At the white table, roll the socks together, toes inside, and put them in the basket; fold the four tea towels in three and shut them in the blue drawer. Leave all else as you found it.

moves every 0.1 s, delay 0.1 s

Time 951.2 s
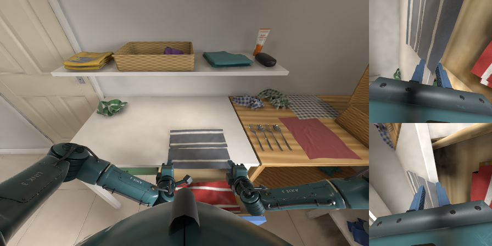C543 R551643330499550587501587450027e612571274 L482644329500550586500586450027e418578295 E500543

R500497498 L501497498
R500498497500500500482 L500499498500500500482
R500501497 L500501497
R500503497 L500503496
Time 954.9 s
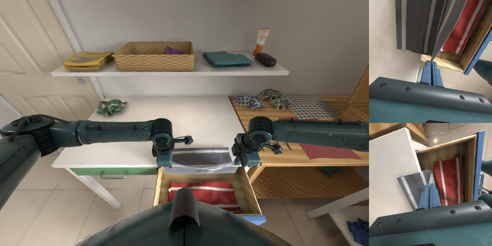C543 R551620320500600509501509400002e616544281 L482623320500600509501509400002e408559300 E500543

R500504521493500500500 L499504519493500500500
R500507521493500500500 L500505519493500500500
R500507521493500500500 L500505519493500500500
R500506520494500500500 L500506519494500500500
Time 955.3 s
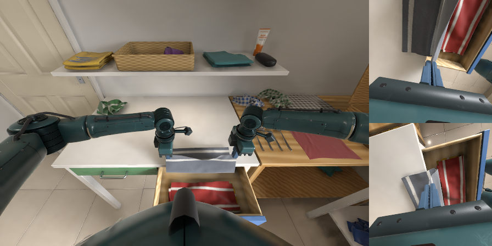C543 R551622329500600499501499400002e611544287 L482624328500600499501499400002e411558301 E500543

R500506520494500500500 L500506518494500500500
R500508520493500500500 L499507518494500500500
R500510519493500500500 L500508517494500500500
R500513517494500500500 L500511516494500500500
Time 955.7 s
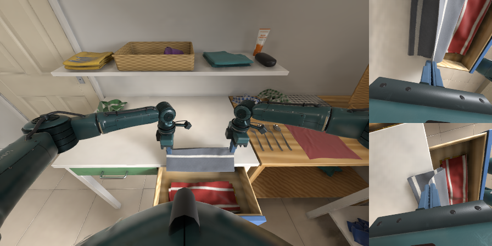C543 R551625338500599489501489401002e604546293 L481627335500599490501490401002e416560303 E500543

R500515515495500500500 L500513515494500500500
R500516515495500500500 L500515515494500500500
R500516515495500500500 L500515515495500500500
R500516515495500500500 L500514514495500500500
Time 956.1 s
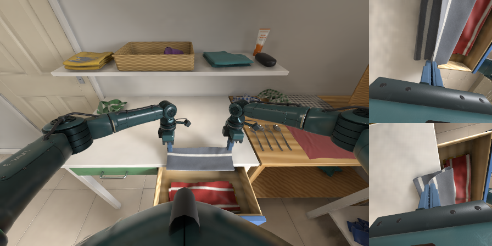C543 R551631344500598481501481402002e596551298 L481633342500598481501481402002e424562305 E500543

R500514514495500499500 L500512513495500500500
R500510511496500499500 L500509510496500500500
R500507506 L500506506
R501503503499500500500 L499503503
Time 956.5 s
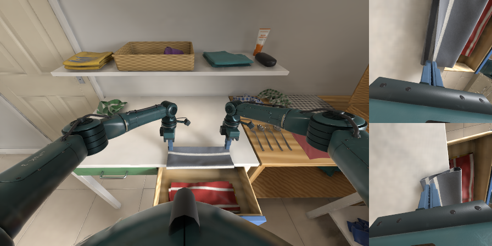C543 R551637349500597475501475403002e586556302 L481638346500597474501474403002e433564305 E500543

R500501501 L499501501500500500500
hold
hold
hold
hold
